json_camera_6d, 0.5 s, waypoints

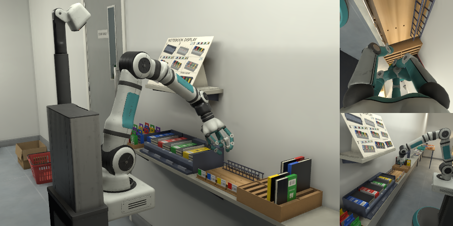R 242 165 1603, 44 89 -10, 74 -42 -52, 39, tips 0 -24 147, -15 4 116, 17 24 146, -17 23 147, 20 8 90. Base. Camera 637, -2 -98 -19
{"arm": {"position": [0.242, 0.165, 1.603], "rotation": [0.508, -0.160, 0.846, 0.739, -0.424, -0.524], "gripper": 0.039, "thumb": [0.000, -0.024, 0.147], "index": [-0.015, 0.004, 0.116], "middle": [0.017, 0.024, 0.146], "ring": [-0.017, 0.023, 0.147], "little": [0.020, 0.008, 0.090]}, "base": [0.000, 0.000, 0.000]}

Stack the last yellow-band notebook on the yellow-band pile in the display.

{"arm": {"position": [0.352, 0.182, 1.435], "rotation": [0.749, -0.105, 0.655, 0.605, -0.294, -0.740], "gripper": 0.039, "thumb": [0.000, -0.025, 0.147], "index": [-0.017, 0.005, 0.112], "middle": [0.017, 0.024, 0.146], "ring": [-0.017, 0.023, 0.147], "little": [0.020, 0.007, 0.094]}, "base": [0.000, 0.000, 0.000]}
